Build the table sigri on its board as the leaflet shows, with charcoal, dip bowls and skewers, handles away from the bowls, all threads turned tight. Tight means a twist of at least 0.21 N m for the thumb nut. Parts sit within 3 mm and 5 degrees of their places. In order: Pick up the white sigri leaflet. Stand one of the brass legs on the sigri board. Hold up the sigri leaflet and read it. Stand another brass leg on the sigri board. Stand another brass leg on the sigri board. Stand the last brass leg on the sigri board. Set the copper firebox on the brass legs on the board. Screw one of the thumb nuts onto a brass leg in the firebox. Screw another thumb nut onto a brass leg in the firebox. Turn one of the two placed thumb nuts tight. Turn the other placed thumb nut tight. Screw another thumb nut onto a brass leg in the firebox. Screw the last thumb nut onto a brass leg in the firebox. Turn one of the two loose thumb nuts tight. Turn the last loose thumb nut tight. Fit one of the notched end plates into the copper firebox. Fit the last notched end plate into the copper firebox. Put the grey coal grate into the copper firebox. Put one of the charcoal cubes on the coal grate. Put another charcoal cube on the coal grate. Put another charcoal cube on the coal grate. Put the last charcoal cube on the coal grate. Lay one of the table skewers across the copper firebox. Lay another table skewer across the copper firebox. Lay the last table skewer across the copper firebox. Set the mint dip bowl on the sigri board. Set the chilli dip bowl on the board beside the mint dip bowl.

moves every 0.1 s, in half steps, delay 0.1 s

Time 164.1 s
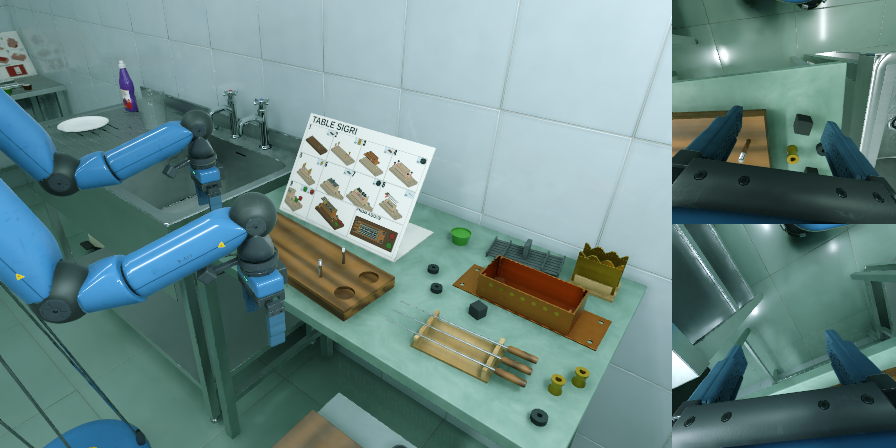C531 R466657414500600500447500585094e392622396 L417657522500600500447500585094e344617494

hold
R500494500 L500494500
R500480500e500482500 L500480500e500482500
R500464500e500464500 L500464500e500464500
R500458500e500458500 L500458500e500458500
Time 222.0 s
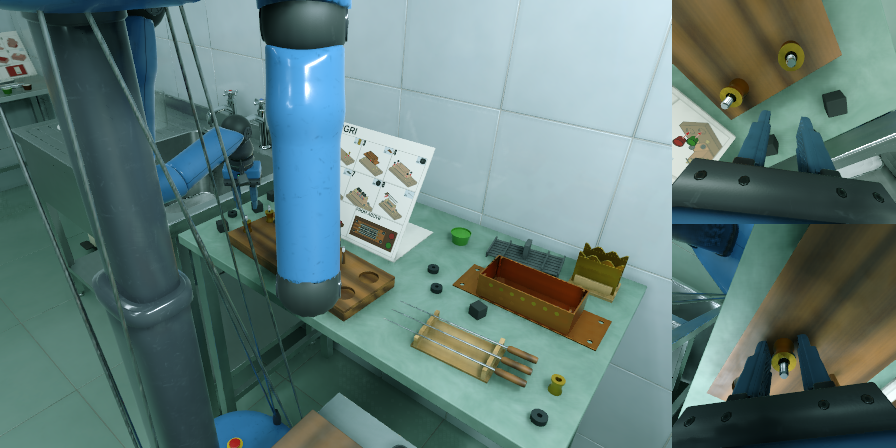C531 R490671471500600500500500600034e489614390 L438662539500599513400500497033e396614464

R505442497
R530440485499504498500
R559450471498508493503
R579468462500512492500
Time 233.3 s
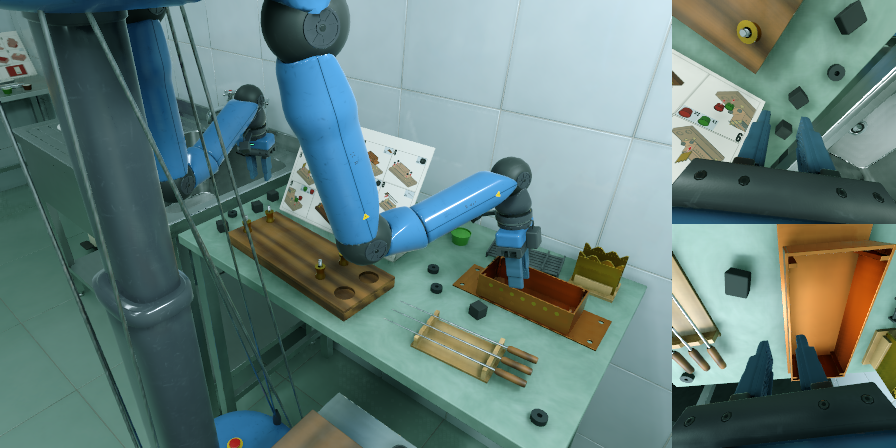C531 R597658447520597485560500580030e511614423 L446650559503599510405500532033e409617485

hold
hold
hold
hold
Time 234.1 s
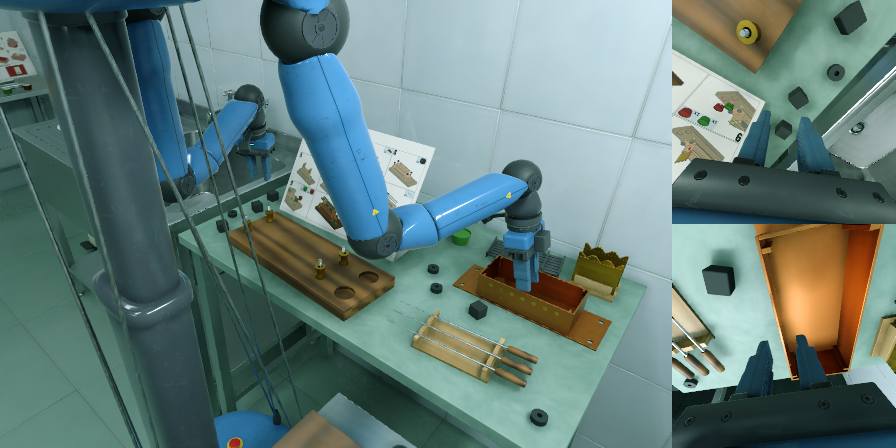C531 R600661447519597483566500575030e516612425 L445650559503599510405500532033e409617485

R500550498
R498548500
R498542500500500500470
R500526500
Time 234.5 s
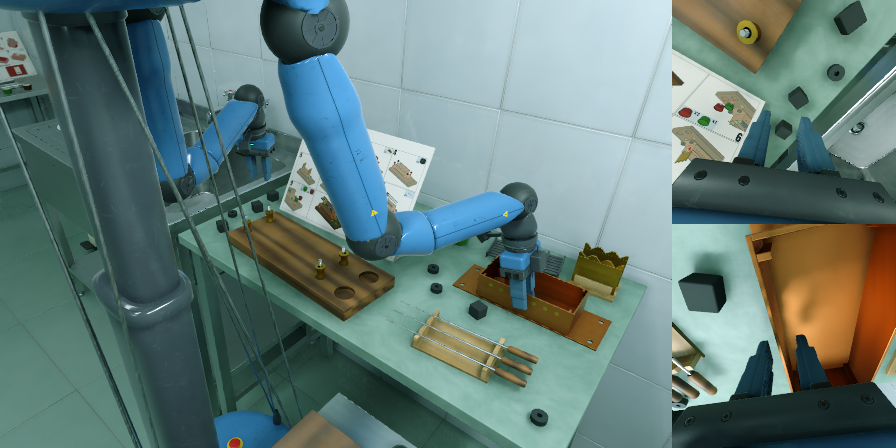C531 R600672447519597483566500575030e515612424 L445650559503599510405500532033e409617485

hold
R500500500
hold
hold
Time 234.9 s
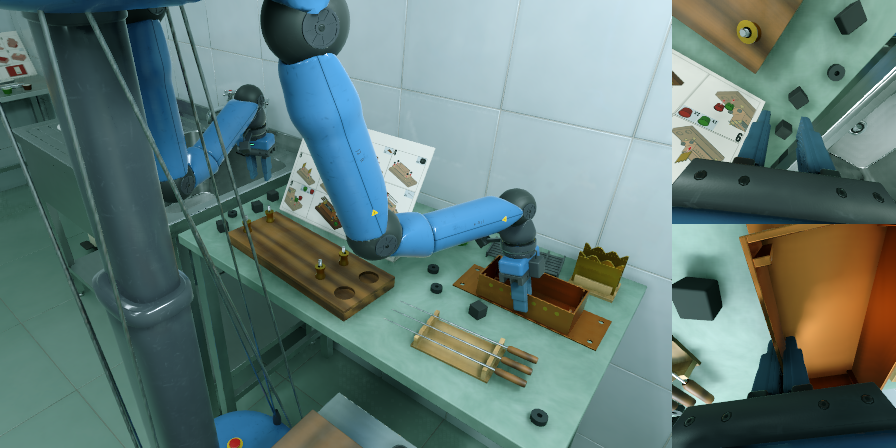C531 R600674447519597483566500575008e515612424 L445650559503599510405500532033e409617485

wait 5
R498500501
hold
hold
R491472502500494500500
R481446502500488500500
R468440505501478496500
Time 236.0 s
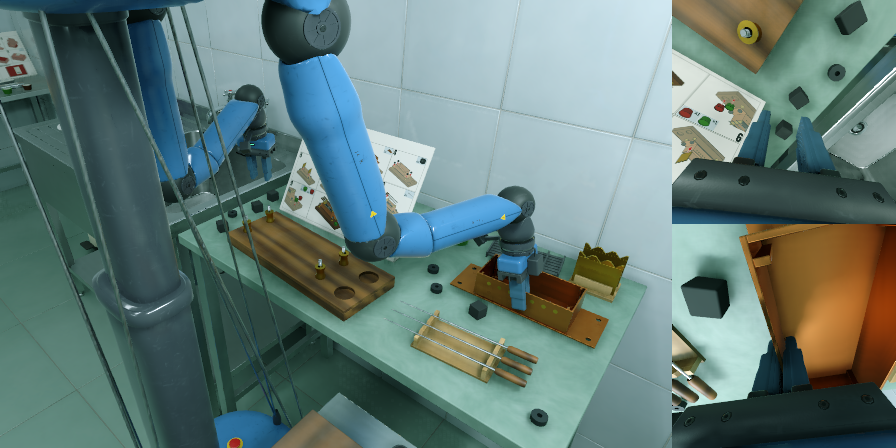C531 R598671447518597483563501578008e514613424 L446650559503599510405500532033e409617485

R449446506501470496500
R441454506502466499500
R441462506502464499500
R441468506502464499500
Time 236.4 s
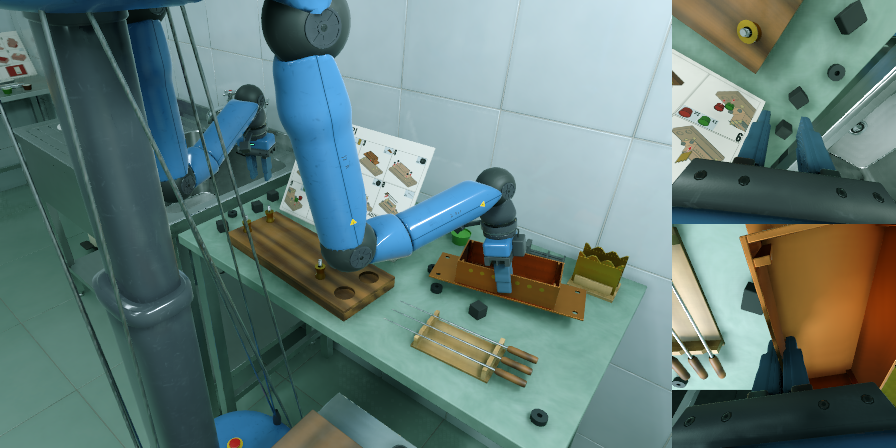C531 R587662448522597488542501591008e504615420 L445650559503599510405500532033e409617485

R444468509502464499500
R442468509502464499500
R441468506502464499500
R441468506502464499500
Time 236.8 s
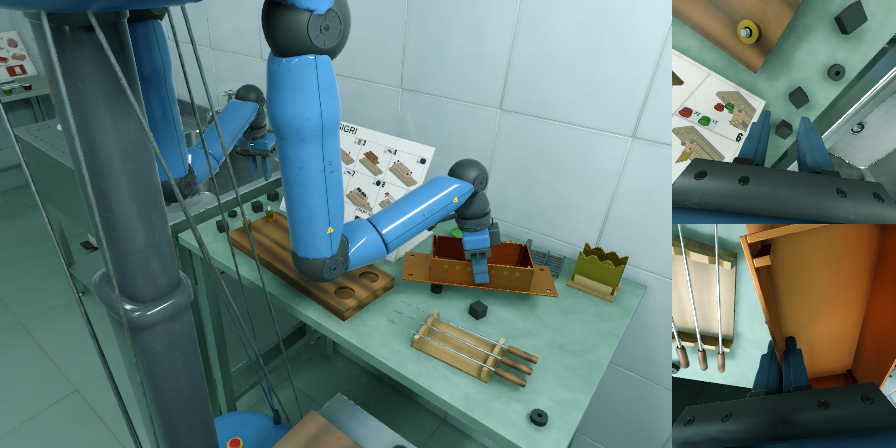C531 R574656449525597495515501599008e492617415 L446650559503599510405500532033e409617485

R440468508504464499500
R440468508504464499500
R441468506502464499500
R440470508502464500500
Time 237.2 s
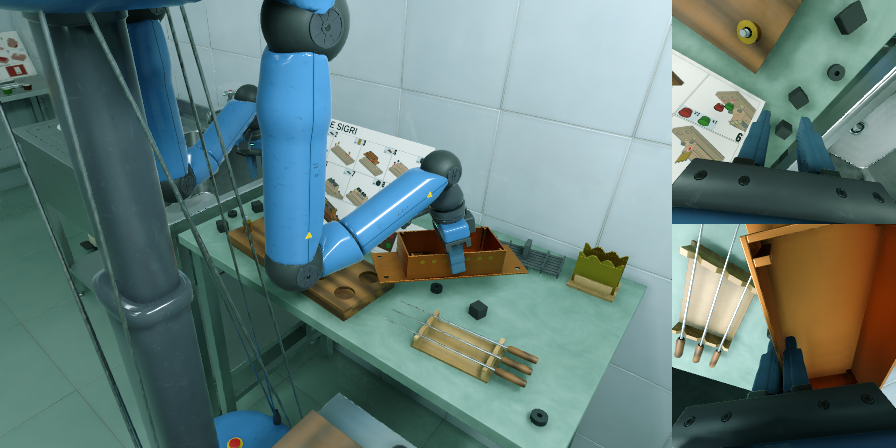C531 R561650450525597503486501599008e482616408 L445650559503599510405500532033e409617485

R438470508502464500500
R439468506504464501500
R439468506504464501500
R440472510502464500500
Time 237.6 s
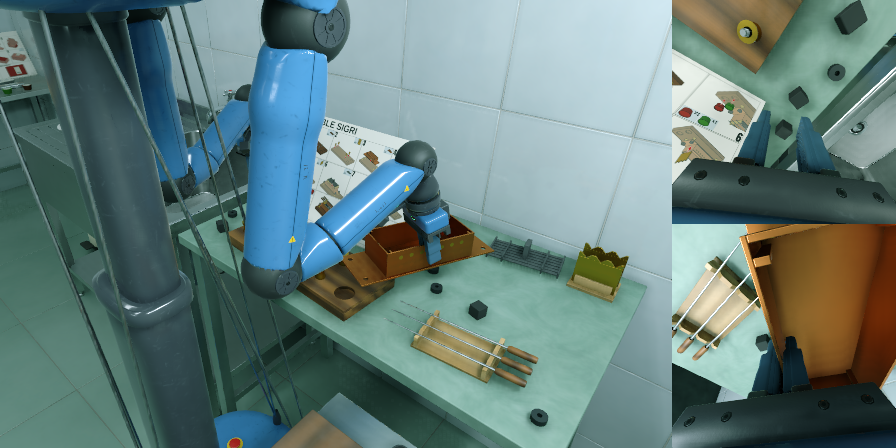C531 R547644452523597510458500591008e474615401 L446650559503599510405500532033e409617485

R439474512502464500500
R443476515504464501500
R444482519503466503500
R446486526501466502500
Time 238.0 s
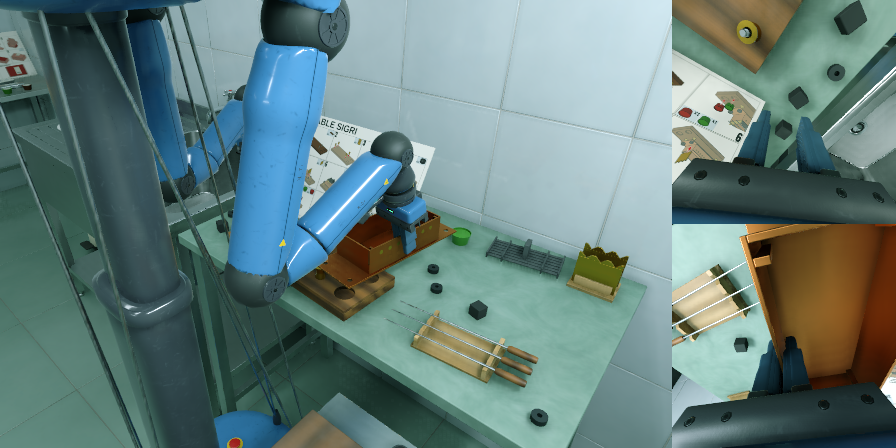C531 R534640455520597517434501575008e469612394 L445650559503599510405500532033e409617485

R450488529502464500500
R451492533503464503500
R452498538503464503500
R452502544501462502500
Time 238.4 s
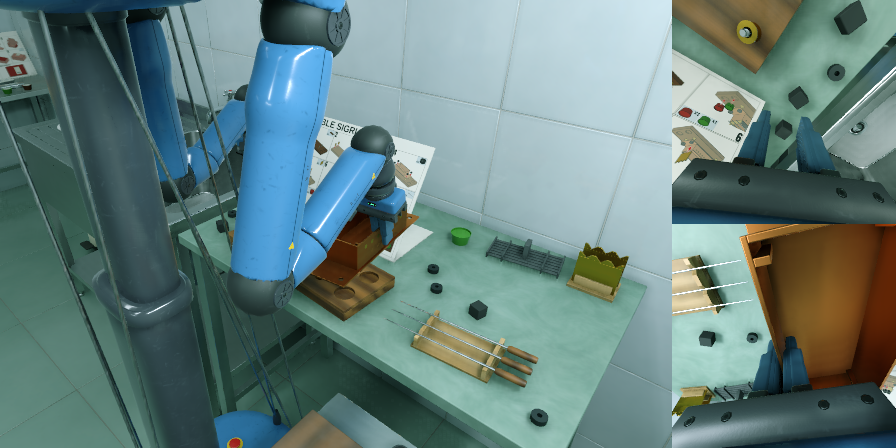C531 R523639461514597521416501554008e471612388 L445650559503599510405500532033e409617485

R454504546501464502500
R457504549501464502500
R459506552501464502500
R457508551501464504500
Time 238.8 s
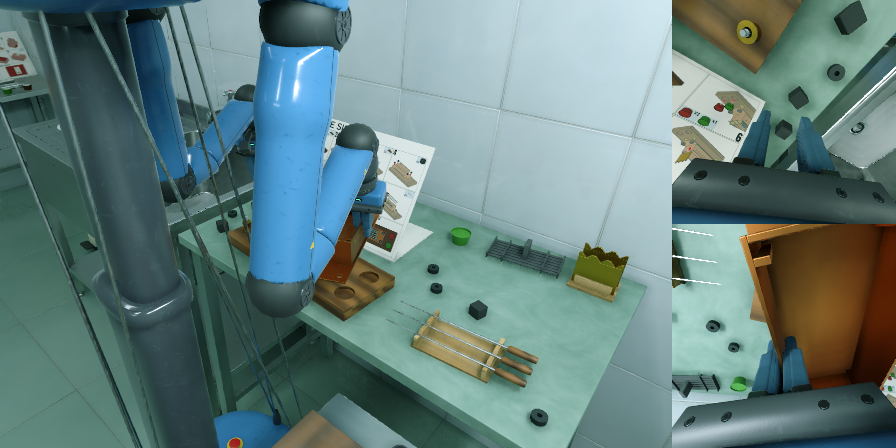C531 R513641472508597524404501527008e478613388 L445650559503599510405500532033e409617485

R457506549503464505500
R457506549503464503500
R457506549501464502500
R457506549499464504500
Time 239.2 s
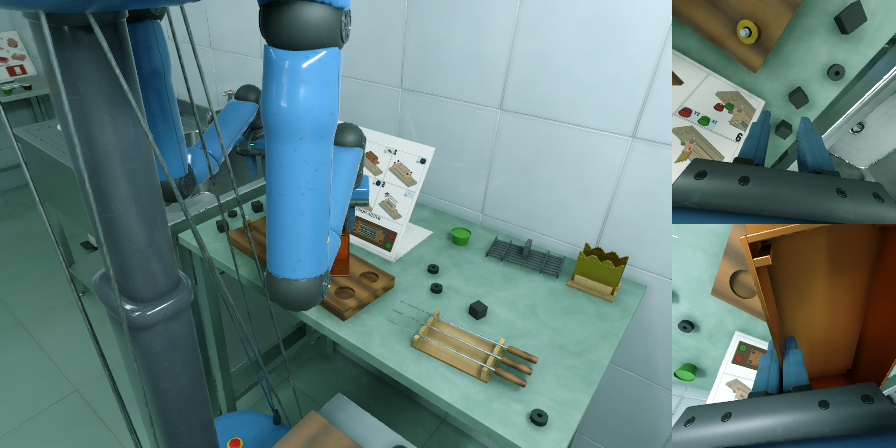C531 R504644483501597526400501499008e484615394 L445650559503599510405500532033e409617485

R457506549499462504500
R459506550501464502500
R460506548501464502500
R458506547499464504500
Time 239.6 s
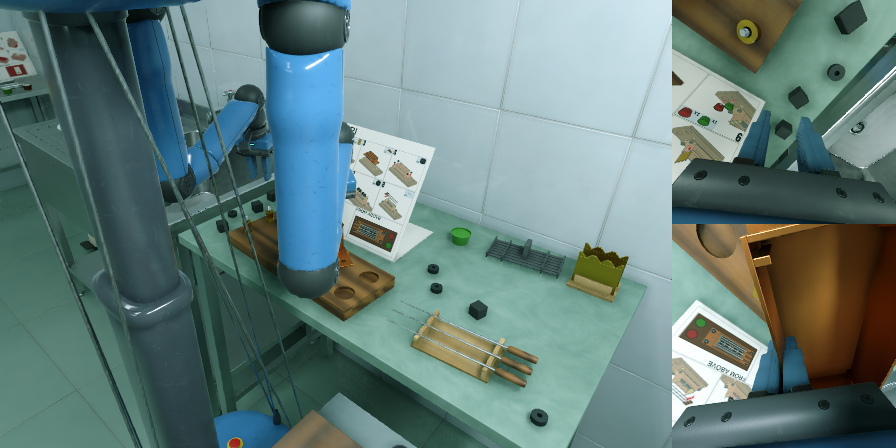C531 R495647494494597525405501470008e488616404 L445650559503599510405500532033e409617485

R458506547499464504500
R458506545501464502500
R458506545500464502500
R458506545499466504500
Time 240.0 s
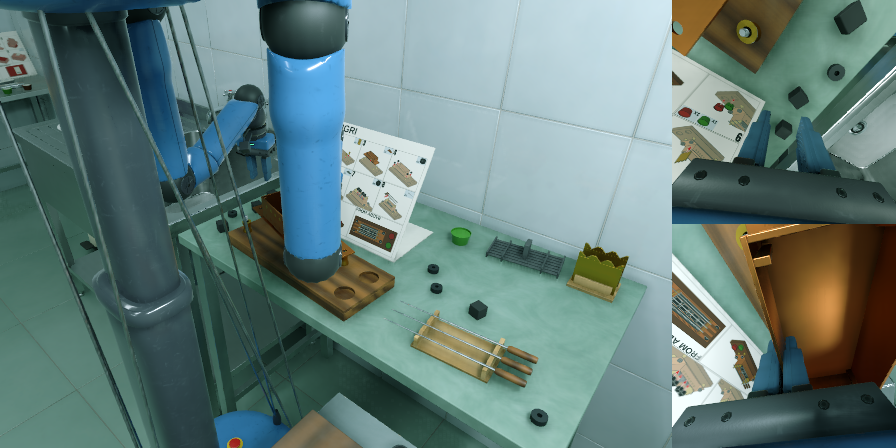C531 R485650505487597522417502444008e490617414 L445650559503599510405500532033e409617485

R463504540499470504500
R478500521500482502500
R492494506500494502500
hold
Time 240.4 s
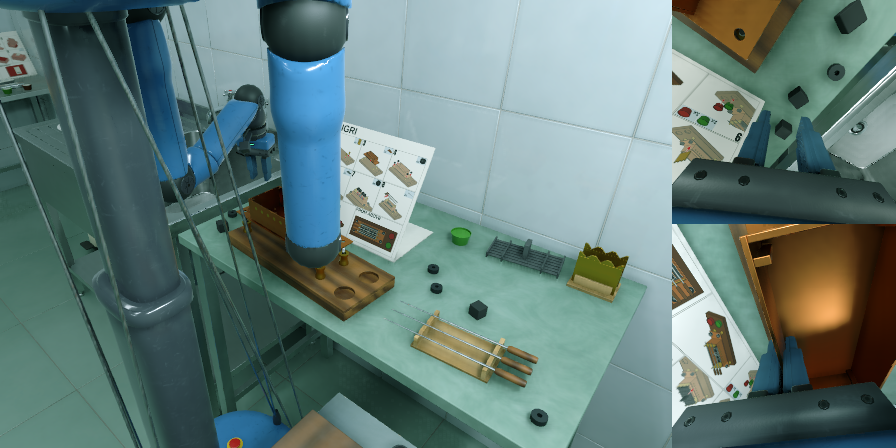C531 R479652512483597519429501429008e489616424 L445650559503599510405500532033e409617485

hold
R501494496497500503500
hold
hold
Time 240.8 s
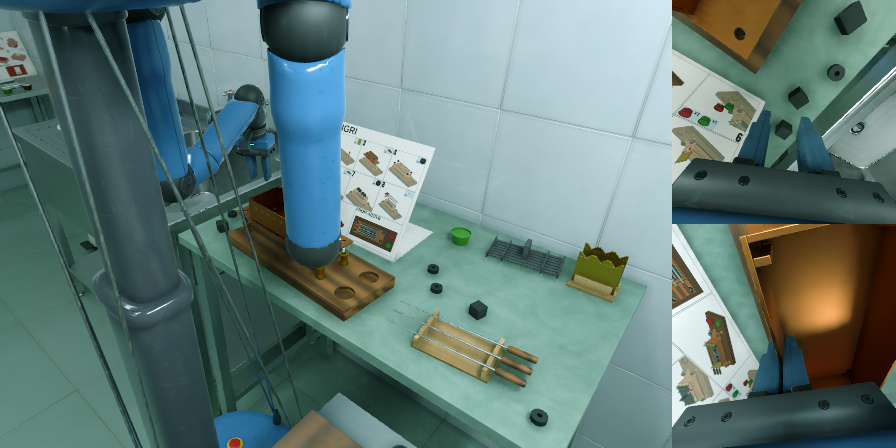C531 R479651512482597519429501429008e489616424 L445650559503599510405500532033e409617485

hold
hold
hold
R499496496
R499496496497500503500
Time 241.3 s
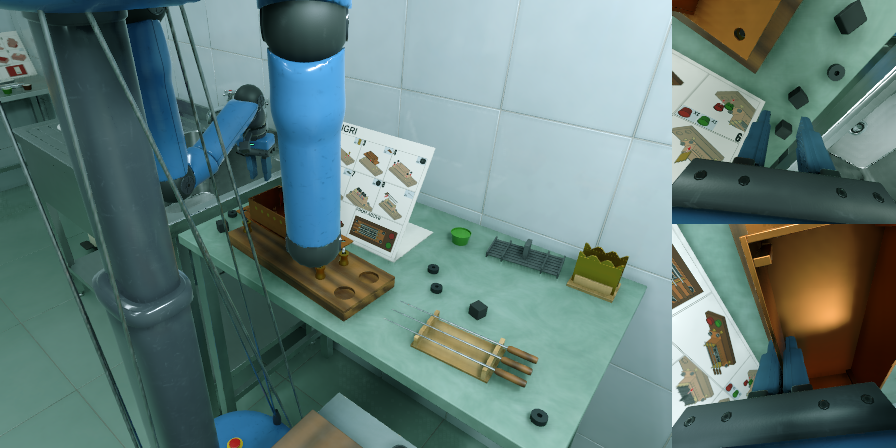C531 R479651512482597519429501429008e489616424 L445650559503599510405500532033e409617485

hold
hold
hold
R500504498
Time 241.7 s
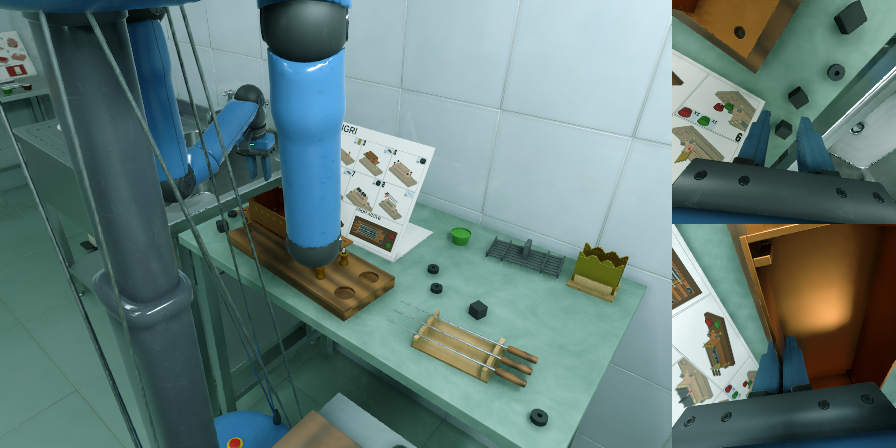C531 R479652512482597518429500429008e490616424 L445650559503599510405500532033e409617485

R501514496497502503500
R501518496
R500516498
R500516498
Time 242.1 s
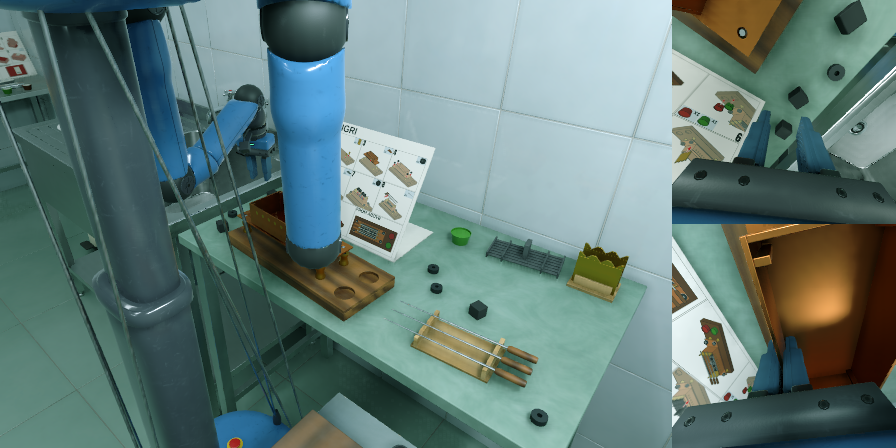C531 R479656512481597518429499430008e490616423 L445650559503599510405500532033e409617485

R500514498
hold
hold
R499502498500500500511
